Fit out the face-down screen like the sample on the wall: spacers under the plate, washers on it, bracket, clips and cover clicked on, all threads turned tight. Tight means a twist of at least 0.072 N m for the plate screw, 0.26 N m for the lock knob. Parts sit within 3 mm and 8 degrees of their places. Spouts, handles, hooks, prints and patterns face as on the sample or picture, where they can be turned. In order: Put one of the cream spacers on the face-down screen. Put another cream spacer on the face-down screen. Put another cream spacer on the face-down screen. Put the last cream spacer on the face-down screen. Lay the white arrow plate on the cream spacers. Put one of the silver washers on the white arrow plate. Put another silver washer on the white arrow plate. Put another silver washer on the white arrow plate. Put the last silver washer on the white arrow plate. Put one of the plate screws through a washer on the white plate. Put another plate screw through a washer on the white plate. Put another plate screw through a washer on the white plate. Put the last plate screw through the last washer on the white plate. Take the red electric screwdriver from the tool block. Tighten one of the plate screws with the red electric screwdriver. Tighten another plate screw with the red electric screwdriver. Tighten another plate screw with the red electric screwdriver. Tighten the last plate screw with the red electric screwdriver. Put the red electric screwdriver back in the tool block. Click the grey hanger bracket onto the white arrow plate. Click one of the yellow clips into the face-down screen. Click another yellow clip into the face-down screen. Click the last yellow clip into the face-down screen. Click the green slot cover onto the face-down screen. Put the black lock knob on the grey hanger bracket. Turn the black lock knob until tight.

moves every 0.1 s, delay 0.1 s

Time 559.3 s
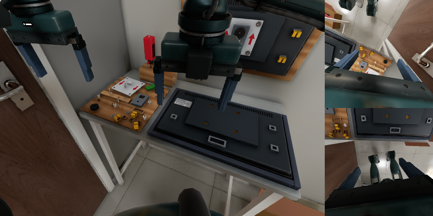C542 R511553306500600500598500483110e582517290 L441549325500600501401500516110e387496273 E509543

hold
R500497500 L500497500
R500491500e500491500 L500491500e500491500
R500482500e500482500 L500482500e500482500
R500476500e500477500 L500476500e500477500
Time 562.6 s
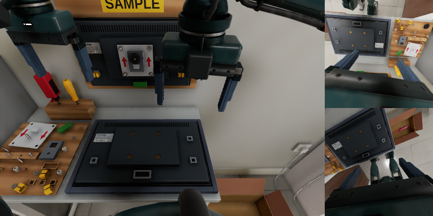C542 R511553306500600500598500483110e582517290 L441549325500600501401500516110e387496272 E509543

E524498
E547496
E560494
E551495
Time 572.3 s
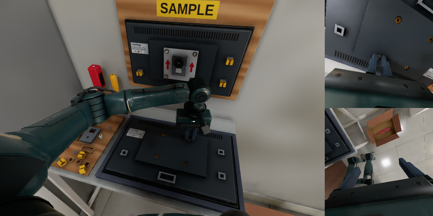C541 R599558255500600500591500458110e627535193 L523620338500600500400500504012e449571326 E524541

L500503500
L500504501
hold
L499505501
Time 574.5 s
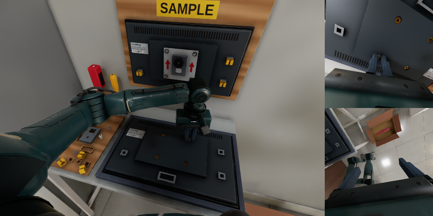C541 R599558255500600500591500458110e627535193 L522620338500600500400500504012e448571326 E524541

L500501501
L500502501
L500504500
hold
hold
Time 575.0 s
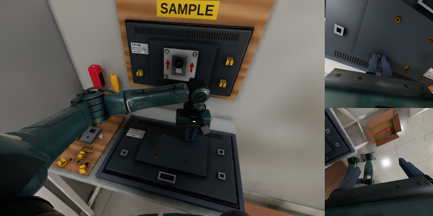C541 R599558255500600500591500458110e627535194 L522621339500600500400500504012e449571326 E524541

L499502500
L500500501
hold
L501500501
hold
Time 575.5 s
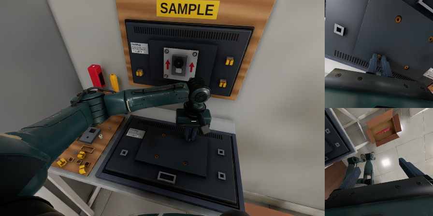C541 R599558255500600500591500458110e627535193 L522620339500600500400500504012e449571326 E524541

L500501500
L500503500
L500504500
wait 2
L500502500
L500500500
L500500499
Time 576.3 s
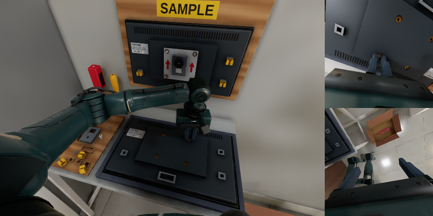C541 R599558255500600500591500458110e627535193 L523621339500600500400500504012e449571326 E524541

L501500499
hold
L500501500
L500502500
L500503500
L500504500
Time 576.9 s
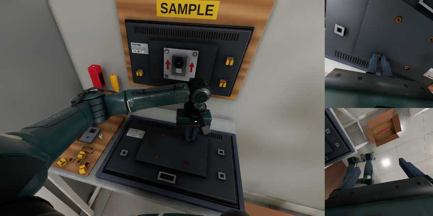C541 R599558255500600500591500458110e627535193 L523621339500600500400500504012e449571326 E524541

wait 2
L500497500
L500491500
L500484500
L500483499
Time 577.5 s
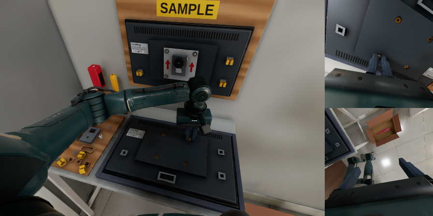C541 R599558255500600500591500458110e627535193 L523619338500600500400500504012e449571326 E524541

L500488500
hold
hold
hold
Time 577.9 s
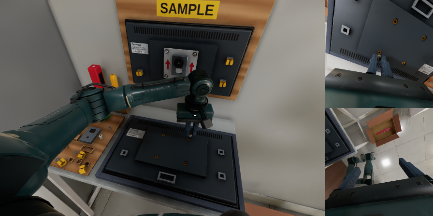C541 R599558255500600500591500458110e627535193 L523614338500600500400500504012e449569327 E524541

hold
L500507500
L500513500
L499516500
L500514500e499502499
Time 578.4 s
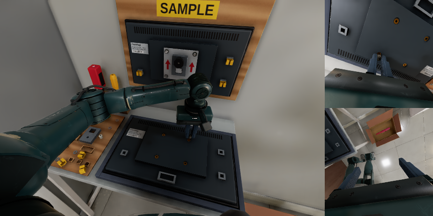C541 R599558255500600500591500458110e627535193 L523618338500600500400500504012e449571326 E524541

L500509500
L499504500
L500502500
hold
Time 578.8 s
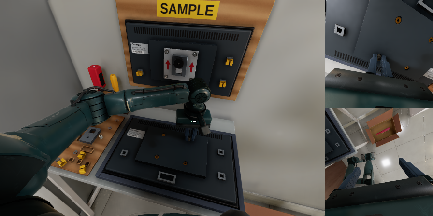C541 R599558255500600500591500458110e627535193 L523621338500600500400500504012e449571326 E524541

L500503500
L500504500
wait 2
L499502500
L499500500
hold
L500500499
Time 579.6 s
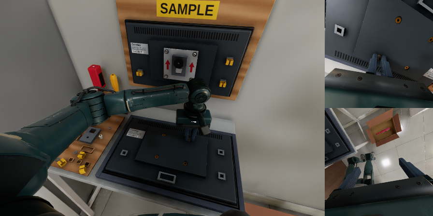C541 R599558255500600500591500458110e627535193 L522621338500600500400500504012e448571326 E524541

hold
L500501499
L500502500
L500503500
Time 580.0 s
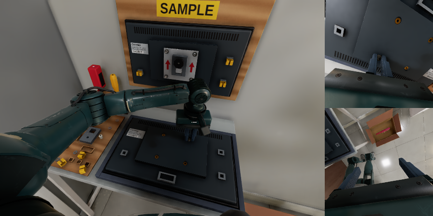C541 R599558255500600500591500458110e627535193 L522621338500600500400500504012e448571326 E524541

hold
hold
L500501501
L500501502500500500510
hold
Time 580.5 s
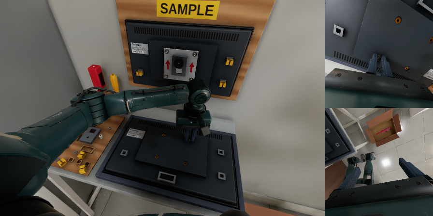C541 R599558255500600500591500458110e627535193 L522621338500600500400500504012e448571326 E524541

hold
hold
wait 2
L500493500
L499487500
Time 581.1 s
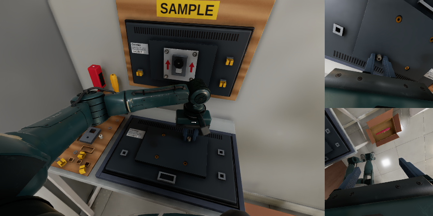C541 R599558255500600500591500458110e627535193 L522622338500600500400500504022e449571326 E524541

L497483501500499500500
L491482501500497500500
L475480503500491500500
L459480505500484500500
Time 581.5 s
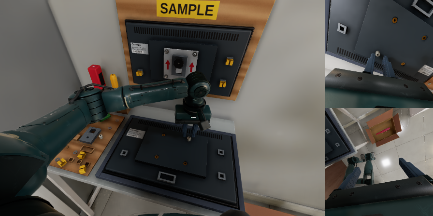C541 R599558255500600500591500458110e627535193 L521615339500600500400500502022e447569327 E524541

L446485506499480500500
L441491506499478501500
L439496507500477501500e445492487
L439499507500477500500e444490482
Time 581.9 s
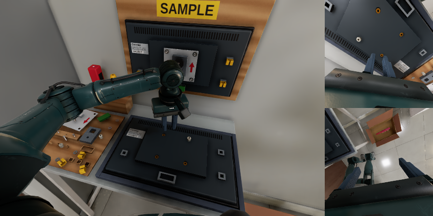C541 R599558255500600500591500458110e627535193 L500608341500600500403500475022e428567325 E524541

L439502507500477500500e445490477
L439505507500477501500e450487475
L440507507499477501500
L440509507499477500500
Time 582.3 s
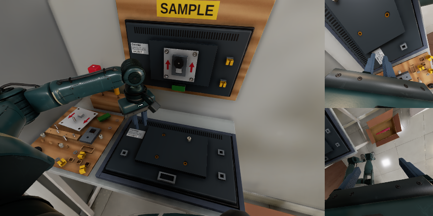C541 R599558255500600500591500458110e627535193 L474609344500600501417500444022e404562316 E524541

L440512507500477500500
L441514506500478500500
L445519506500479500500
L451522506500482500500
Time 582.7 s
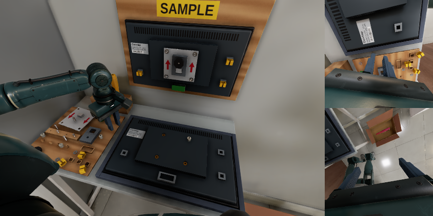C541 R599558255500600500591500458110e627535193 L448614347500600500441500419022e387555302 E524541

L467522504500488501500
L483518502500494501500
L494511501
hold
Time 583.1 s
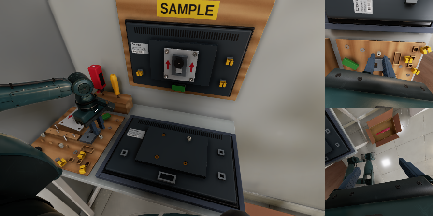C541 R599558255500600500591500458110e627535193 L433623349500600500457500410022e382551296 E524541

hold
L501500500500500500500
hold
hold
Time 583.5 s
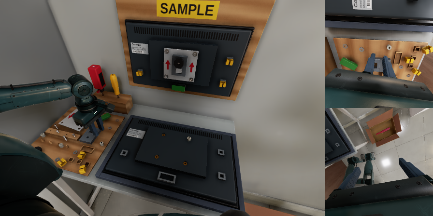C541 R599558255500600500591500458110e627535193 L432624349500600500458500409022e382551296 E524541

hold
L500496499500505500500
L501492497500512500500
L503491494500526500500
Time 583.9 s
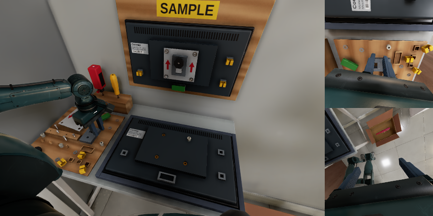C541 R599558255500600500591500458110e627535193 L432622348500600500453500412022e382551296 E524541

L504493490500540500500
L504497488500549500500
L504501487500553499500
L505504488500552499500
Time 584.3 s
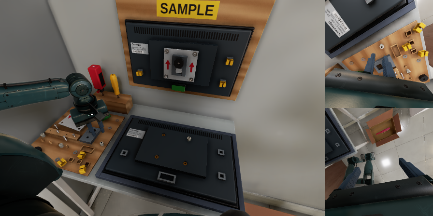C541 R599558255500600500591500458110e627535193 L434620344500600500411500454022e381549295 E524541

L505506489500547500500
L503507492500535500500
L501507495500521500500
L500505498500510500500
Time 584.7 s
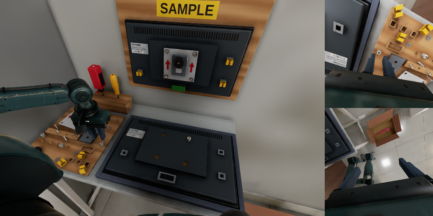C541 R599558255500600500591500458110e627535193 L436623340500600500401500512022e380548293 E524541

hold
hold
hold
hold
L500507500
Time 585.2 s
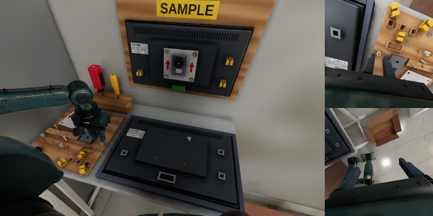C541 R599558255500600500591500458110e627535193 L436624340500600500402500517022e380548293 E524541

L500514499
L500518499
L501517500
L500511500
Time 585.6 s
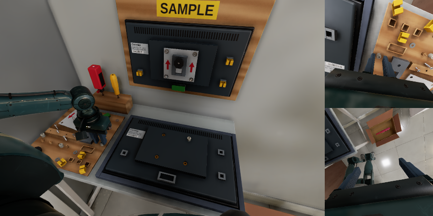C541 R599558255500600500591500458110e627535193 L436629340500600500402500517022e381550294 E524541

hold
hold
L500499500500500500486
hold
hold
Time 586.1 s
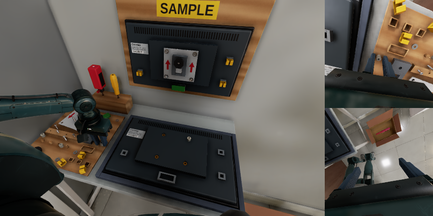C541 R599558255500600500591500458110e627535193 L436631340500600500402500517022e381551295 E524541

hold
hold
L500500500500500500495
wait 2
L500498500
L501495500
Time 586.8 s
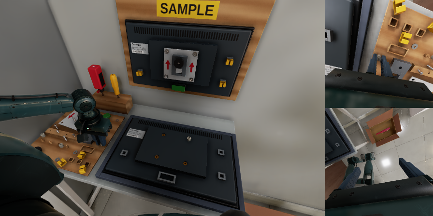C541 R599558255500600500591500458110e627535193 L436631340500600500402500517012e381551295 E524541

L506489500
L514483501
L532477503
L550474504e523520527
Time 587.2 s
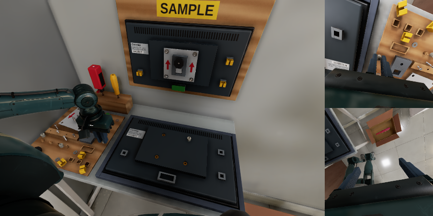C541 R599558255500600500591500458110e627535193 L440625340500600500402500517012e382551295 E524541

L562475505e536524537
L567478505
L569482505
L569486505
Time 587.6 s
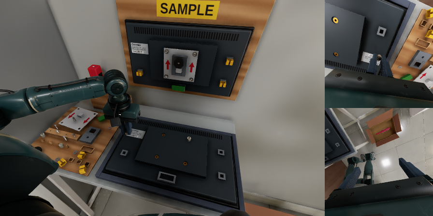C541 R599558255500600500591500458110e627535193 L470614342500600500402500517012e401563313 E524541

L568491506
L562497505
L545503503
L526508501
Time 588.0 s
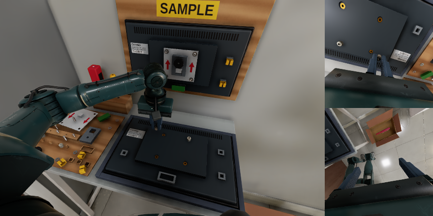C541 R599558255500600500591500458110e627535193 L495612344499600500401499517012e424569323 E524541

L511507501
hold
hold
hold
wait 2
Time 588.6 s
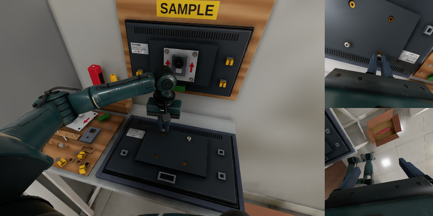C541 R599558255500600500591500458110e627535193 L498614345500600500401500517012e427570323 E524541

L499506500
L499513500
L500516500
L500514499
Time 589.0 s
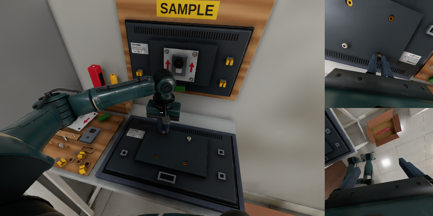C541 R599558255500600500591500458110e627535193 L498618345500600500401500517012e427571323 E524541

L500509499
L500504500
hold
L501501500
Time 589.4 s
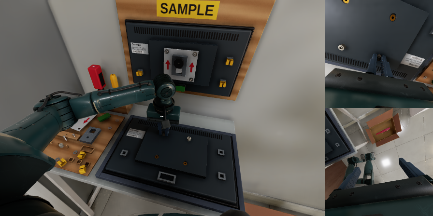C541 R599558255500600500591500458110e627535193 L498621344500600500402500517012e427573322 E524541

L500501500
L499502500
hold
L500501500
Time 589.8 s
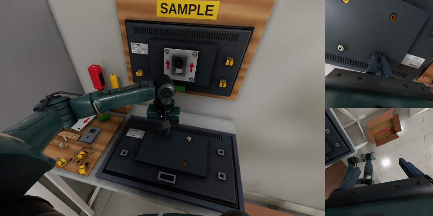C541 R599558255500600500591500458110e627535193 L498621345500600500402500517012e427573322 E524541

hold
hold
L500501501
L499500501500500500510
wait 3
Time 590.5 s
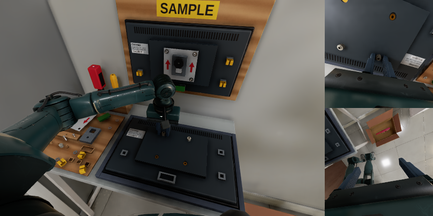C541 R599558255500600500591500458110e627535193 L498621345500600500402500517022e427573322 E524541

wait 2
L500494500e499495502
L500488500e499492503
L497483500500499500500
L491483499500497500500
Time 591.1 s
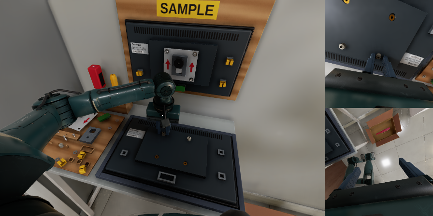C541 R599558255500600500591500458110e627535193 L498619345500600500402500517022e426571323 E524541

L476481499500492500500
L461481498500487500500
L449485496500483500500
L442490495499480500500
